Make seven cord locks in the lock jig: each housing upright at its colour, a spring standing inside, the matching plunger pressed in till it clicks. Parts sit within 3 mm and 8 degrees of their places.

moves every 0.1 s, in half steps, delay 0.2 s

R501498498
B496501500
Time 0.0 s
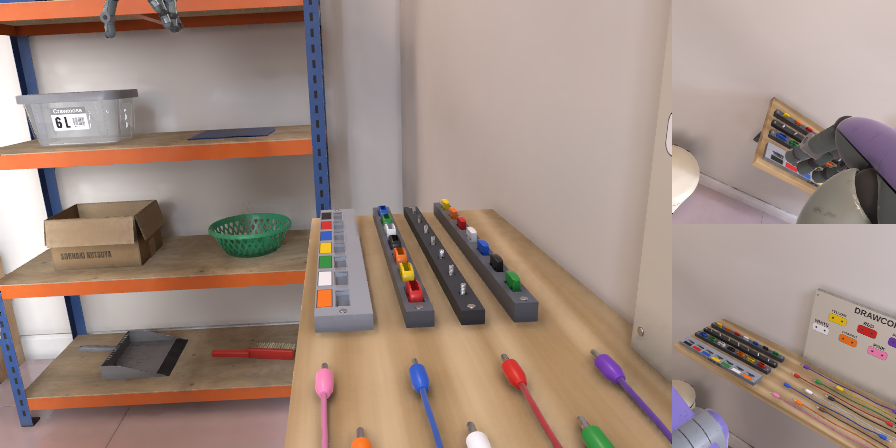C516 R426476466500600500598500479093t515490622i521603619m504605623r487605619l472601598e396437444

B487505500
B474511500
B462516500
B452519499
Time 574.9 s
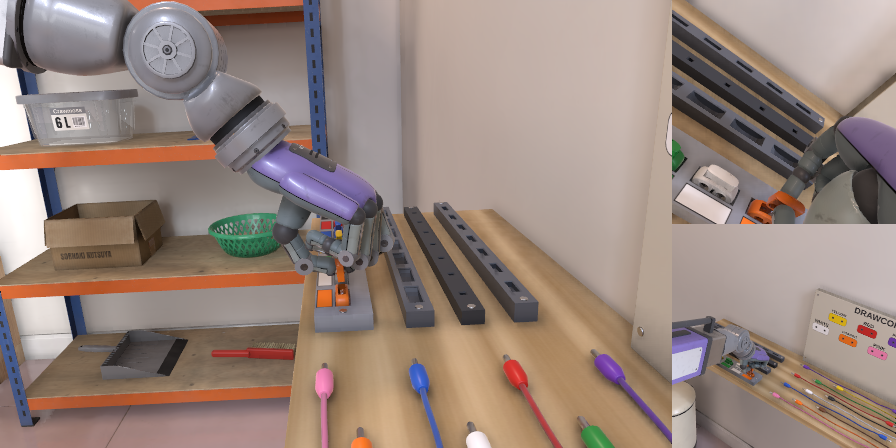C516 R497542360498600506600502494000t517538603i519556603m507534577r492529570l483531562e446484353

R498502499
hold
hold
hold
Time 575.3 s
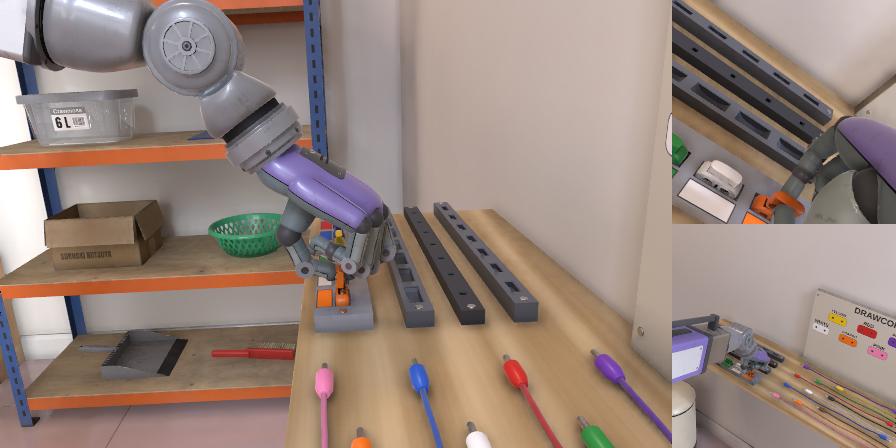C516 R497544360493600507600507494000t518538604i519556604m507534577r492529570l483531562e448484353

R499498497500500496500
R499498497499500493500
R498500499499500493500
hold
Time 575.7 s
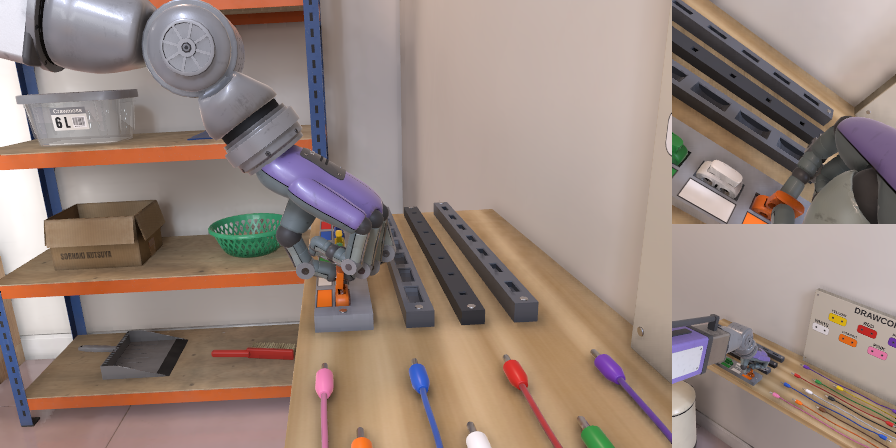C516 R497544359494600507600506494000t518538604i519557604m507533577r492529570l483531562e448485353

R498502499
R499502497
R499502497
hold
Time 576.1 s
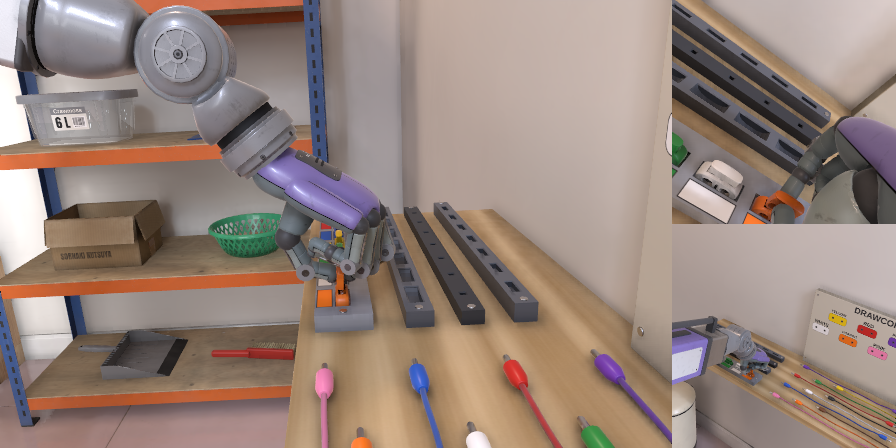C516 R497544360497600506600503494000t518538604i519557604m507533577r492529570l483531562e447486353

hold
hold
R498500499
R498502499
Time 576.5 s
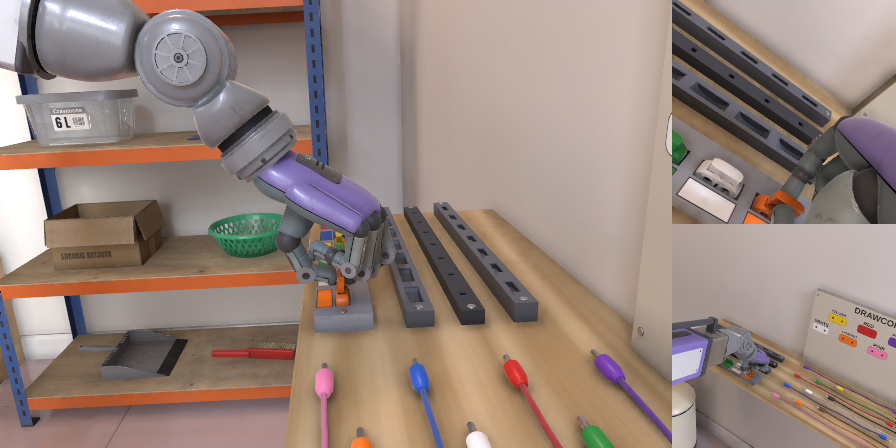C516 R497545359497600506600503494000t518538604i519557604m507533577r492529570l483531562e447486353

R498502499
R498502499t500503499i501497498
hold
hold
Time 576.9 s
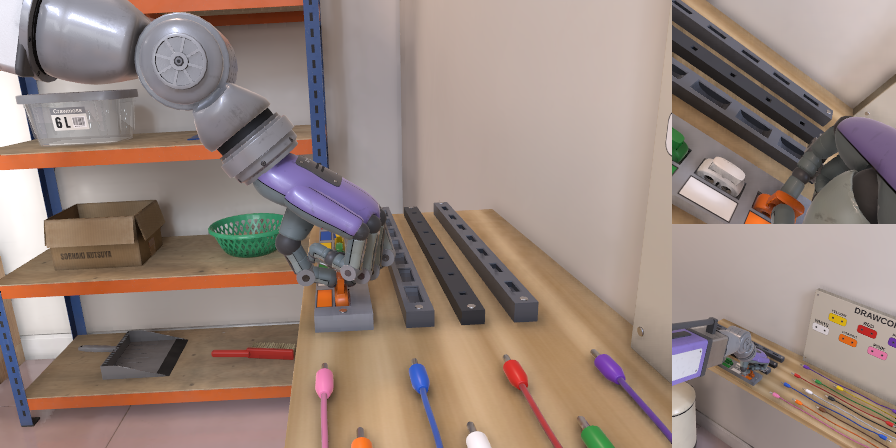C516 R497545359497600506600503494000t518538604i519557604m507533577r492529570l483531562e447486353

hold
hold
Rt500501499i500499499r500500499
Rt501500500i499500500r500500499l500500499
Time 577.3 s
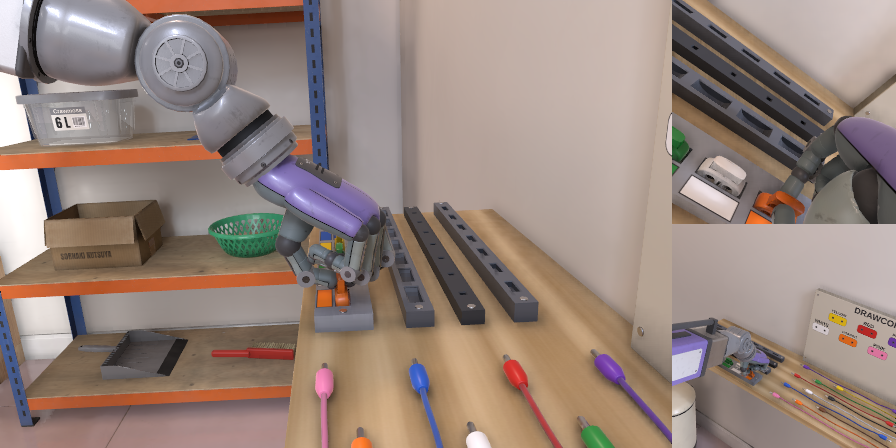C516 R497545360497600506600503494000t518538604i520556604m507533577r492529570l483531562e447487353

Rt500499500i500501500r499500500l499500500
Rt500499500r499500500l500500501
Rt500499500i501501500r500500501l500500501
Rt500498500i500501500r501500500
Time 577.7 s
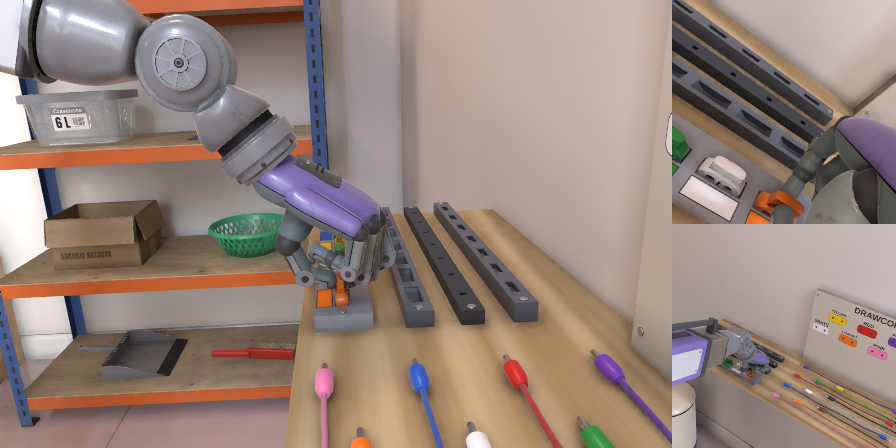C516 R497545360497600506600503494000t518538604i519557604m507533577r491529570l482531562e447487353

Rt500496501i500504501
Ri499503501
Rt500499500i499503501m500501505r500501503l501500503
Ri499501500m500502507l500501506
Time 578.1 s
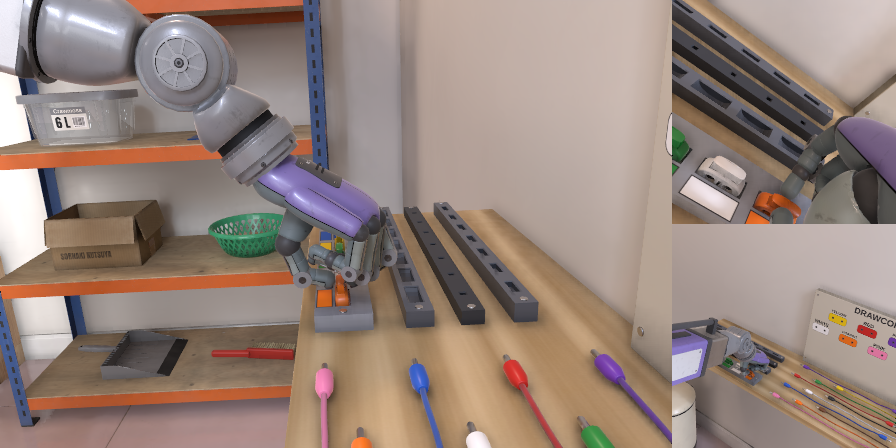C516 R497545360497600506600503494000t518535604i520559604m506533577r492529571l482531562e447487353

Rm500502507r499501506l500501506
Rm500501505r499501503l500501505
Rm500501503r499501503
Rm500501503l500501502
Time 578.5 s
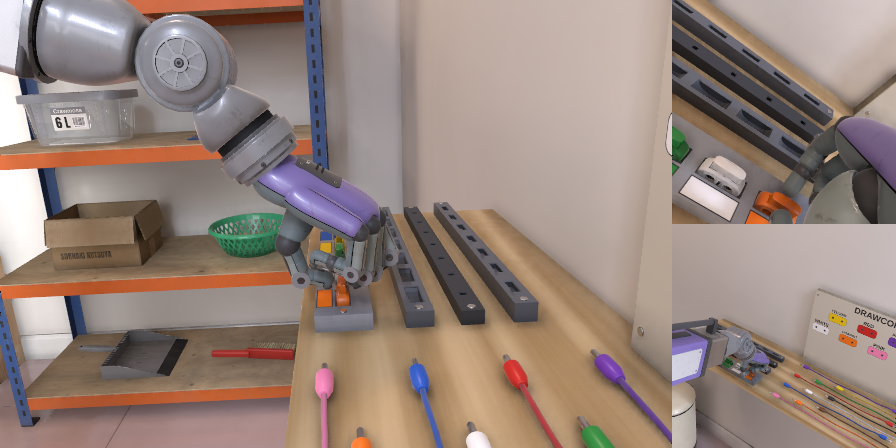C516 R497545360497600506600503494000t518534604i518562605m507535583r492530575l482531568e447487353

R499496497r500500501l500501502
R499492497
R498486499
R498482499
R498482499496496498500
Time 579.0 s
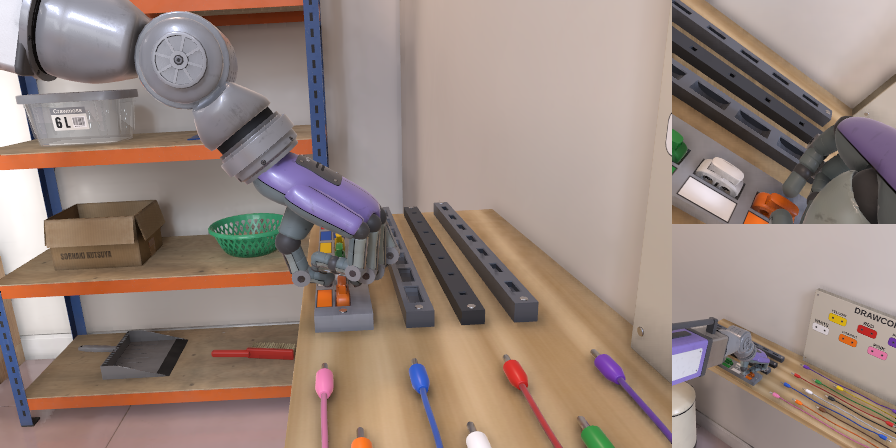C516 R497545359497600506600503494000t518534604i518562605m507536587r491531578l482532570e447486353

R498482499491488495500
R498486499489486494500
R498490499493492496500
hold
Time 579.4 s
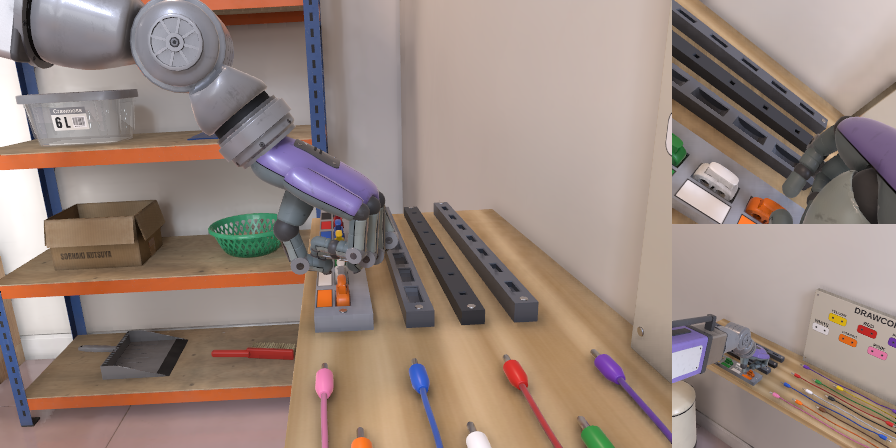C516 R497541359499600503600501498000t518534604i518562605m507536587r491531578l482532570e446484353

R499498497
R499498497500500500500
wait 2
Rt500503500i501496499
Rt500505500i501495499
hold
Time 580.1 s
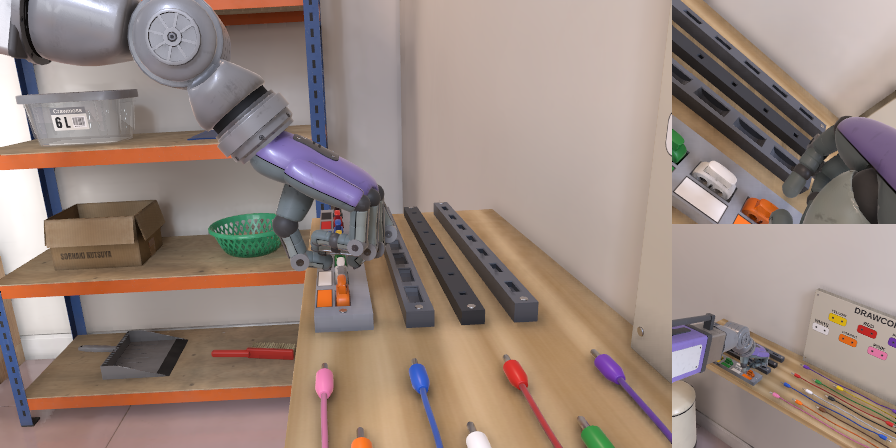C516 R497541359500600500600500500000t518534604i518562605m507536587r491531578l482532570e445483353

Ri500495499
Ri501495499
Rt500501500
Rt499502500i500498499
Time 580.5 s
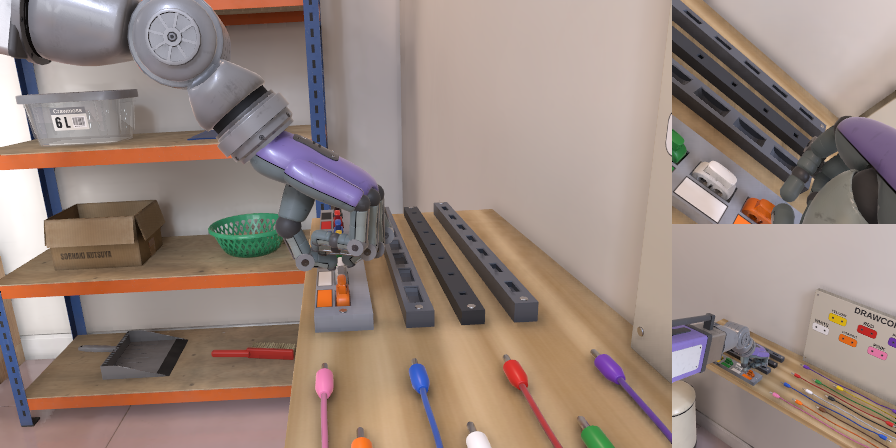C516 R497541359500600500600500500000t518539604i519556604m507536587r491531578l482532570e445483353

Rt500503500
R498502499t500503500
R496506498t500503500
R496510498
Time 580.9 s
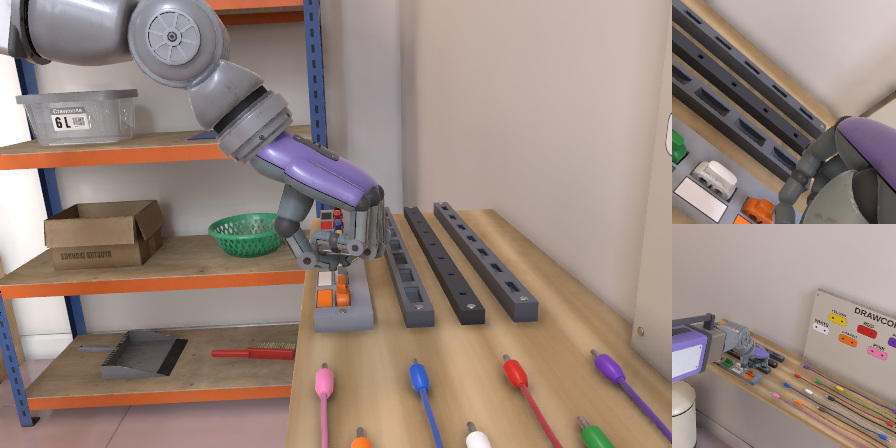C516 R497541359500600500600500500000t517540604i520553603m507536587r491531578l482532570e445483353

R499512497t500500498i500497498m500500499r500500499l501500500
R499516497i501497498m500499496r500499496l501500497
R498518499m500498496l501499496
R498516499m500498496r500499496l501499496
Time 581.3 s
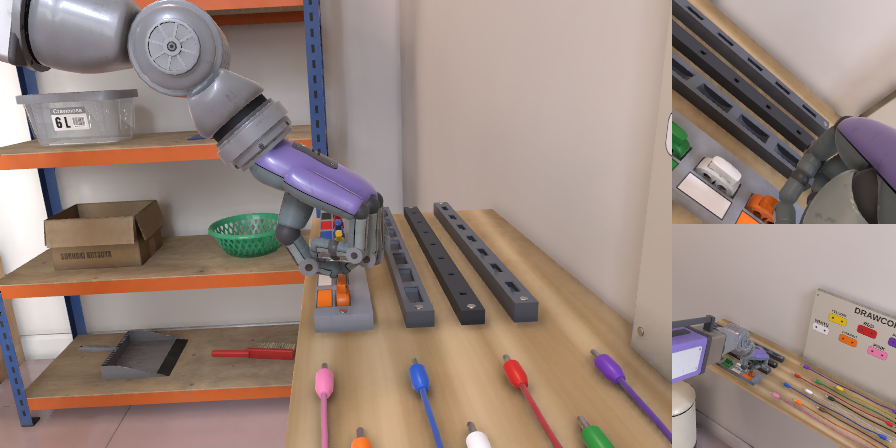C516 R497543359500600500600500500000t517542605i520554603m507536587r491531578l482532570e445485353

Rt501504499i501496498m500498496r500499496l501499497
Rt502506498i501494497m500498496r500499496l501500496
Rm500499496r500499496l502500496
R498508499m500499496r500499496l502500496
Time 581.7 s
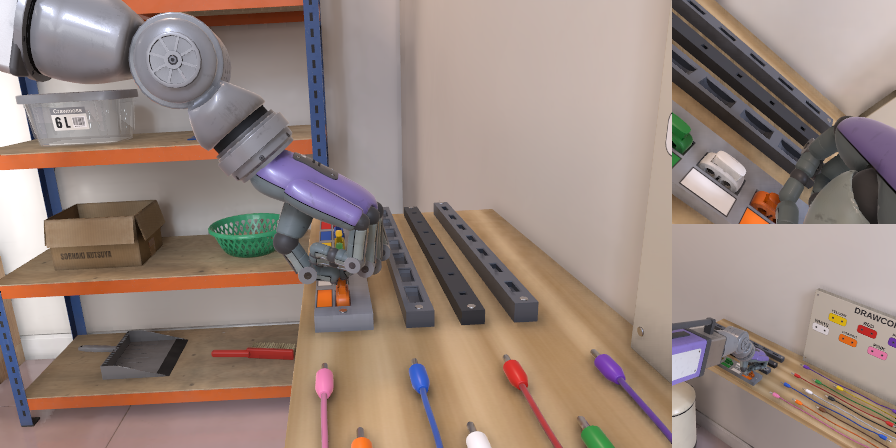C516 R497544359500600500600500500000t517541601i521552601m507534582r491530574l482531566e446486353

R498506499m500499496r500499496l501500496
R500496504m500499496r500499496
R501486512m500499496r500499496l500500497
R499482531t502506498m500499496r500500496
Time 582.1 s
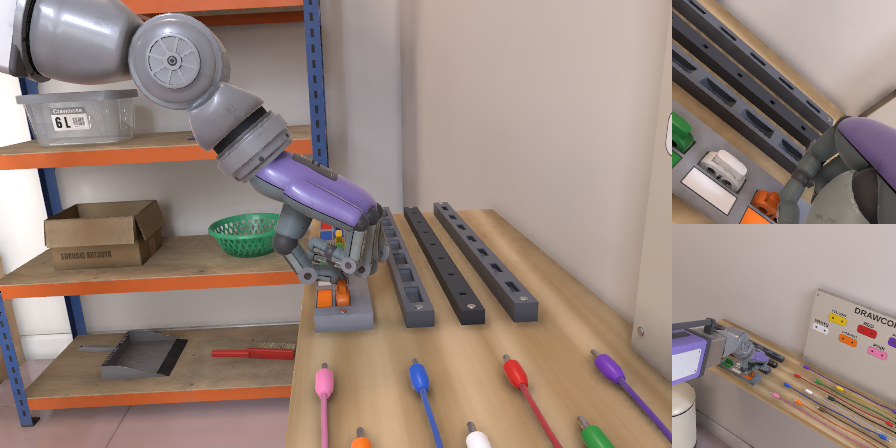C516 R497545359500600500600500500000t517541601i520551600m507533577r492529570l484531560e445486353

R497484548t501507497m500500497r500500496
R498492555m500500497
R500498547m500501498r500500497
R500504527i501494496m500501498
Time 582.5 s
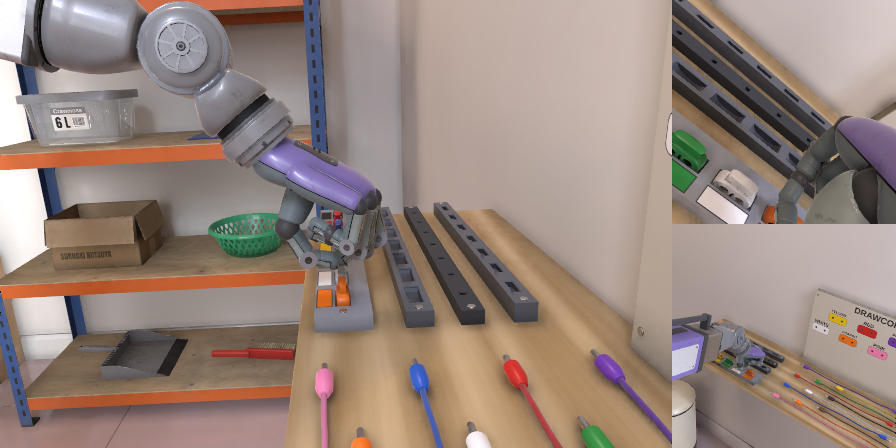C516 R497542363500600500600500500000t517541602i520551601m507532573r492528566l483531557e445484358

R499510511r500501498
R497516501
R498518499t501502499i500499499m500499498r500500497l500500498
R499514497t501500501i500501500m500500501r500501499l501500501
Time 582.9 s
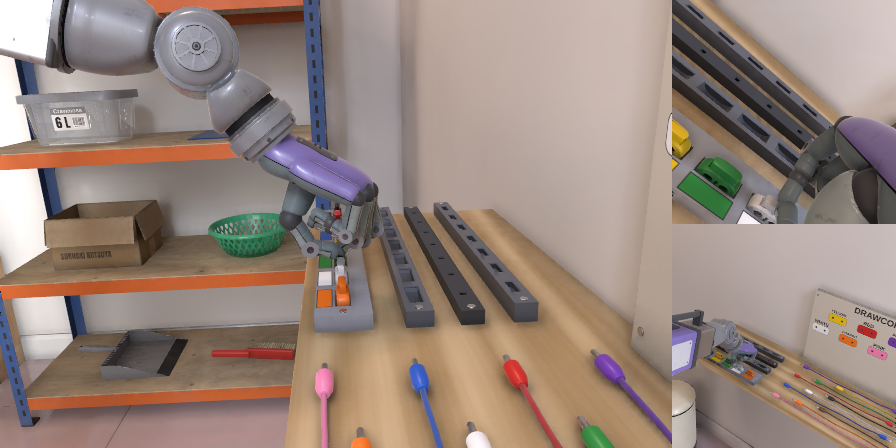C516 R497543371500600500600500500000t517542603i521551601m507533570r492528564l483531557e446485363

R499510497t501501500i500499499m500500505r499501502l501500504
Rt501504499i500496498l501500505
Rt502506499i501495498m500500502r499500500l501500503
Ri501494498m500500498r500500497l501500500
